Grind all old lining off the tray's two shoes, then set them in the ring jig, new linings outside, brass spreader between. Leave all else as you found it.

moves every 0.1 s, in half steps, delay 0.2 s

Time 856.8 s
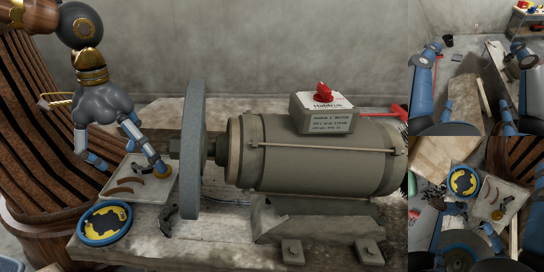C532 R442585369500600500555500583060t500460679i646500657m500540679r354500657e368461322 L503447544580550467510434426195t500610679i610500679m500390679r390500679e367479573

hold
hold
hold
hold
hold
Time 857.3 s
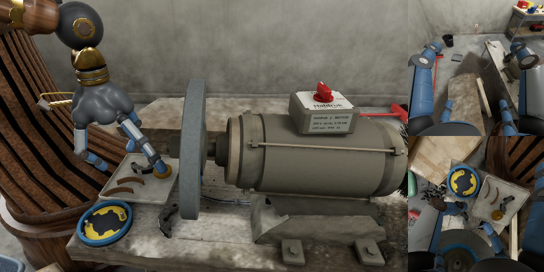C532 R442585369500600500555500583060t500460679i646500657m500540679r354500657e368461322 L503447544580550467510434426195t500610679i610500679m500390679r390500679e367479573

hold
hold
hold
hold
hold
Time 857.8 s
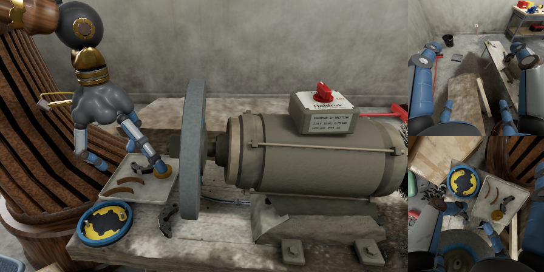C532 R442585369500600500555500583060t500460679i646500657m500540679r354500657e368461322 L503447544580550467510434426195t500610679i610500679m500390679r390500679e367479573

hold
hold
hold
hold
hold
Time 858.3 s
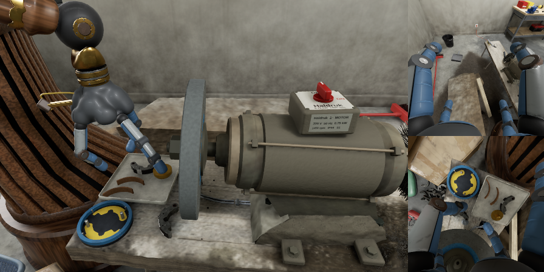C532 R442585369500600500555500583060t500460679i646500657m500540679r354500657e368461322 L503447544580550467510434426195t500610679i610500679m500390679r390500679e367479573

hold
hold
hold
hold
hold
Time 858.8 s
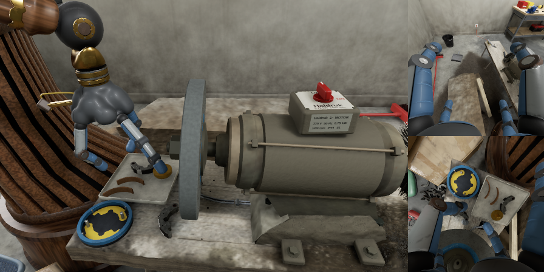C532 R442585369500600500555500583060t500460679i646500657m500540679r354500657e368461322 L503447544580550467510434426195t500610679i610500679m500390679r390500679e367479573

hold
hold
hold
hold
hold
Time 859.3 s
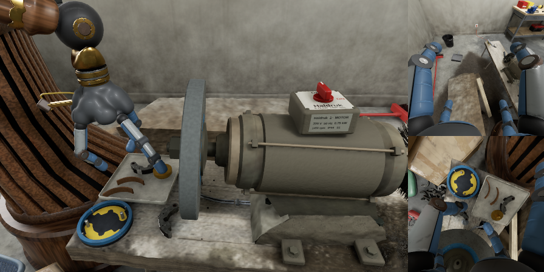C532 R442585369500600500555500583060t500460679i646500657m500540679r354500657e368461322 L503447544580550467510434426195t500610679i610500679m500390679r390500679e367479573

hold
hold
hold
hold
hold
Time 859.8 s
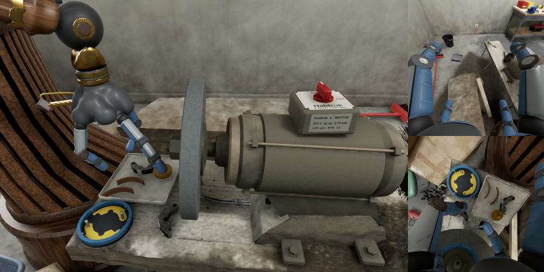C532 R442585369500600500555500583060t500460679i646500657m500540679r354500657e368461322 L503447544580550467510434426195t500610679i610500679m500390679r390500679e367479573

hold
hold
hold
hold
hold
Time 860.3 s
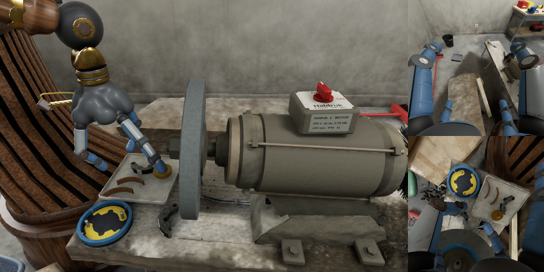C532 R442585369500600500555500583060t500460679i646500657m500540679r354500657e368461322 L503447544580550467510434426195t500610679i610500679m500390679r390500679e367479573

hold
hold
hold
hold
hold
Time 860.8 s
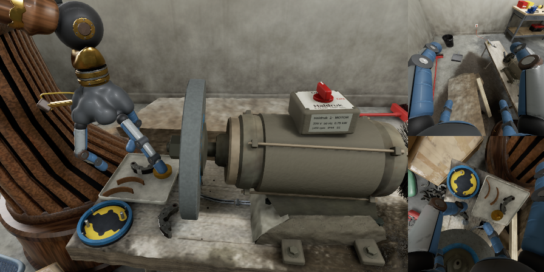C532 R442585369500600500555500583060t500460679i646500657m500540679r354500657e368461322 L503447544580550467510434426195t500610679i610500679m500390679r390500679e367479573

Ri499500500
Ri492500506
Ri486500511
Ri485500510
Ri485500510
